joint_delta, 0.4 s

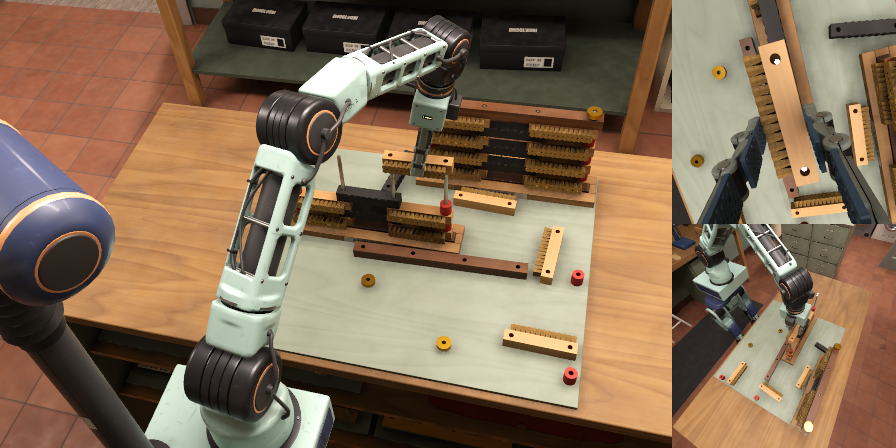R joints 8 44 -18 66 21 77 -118, 609 -144 1089, -1 16 -99, 100 1 -1, 39. Torso joints 429. Base. Camera -403 -382 2131, 60 26 -76, 27 -96 -11

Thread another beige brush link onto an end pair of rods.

R501506503511501483496491 B500500500
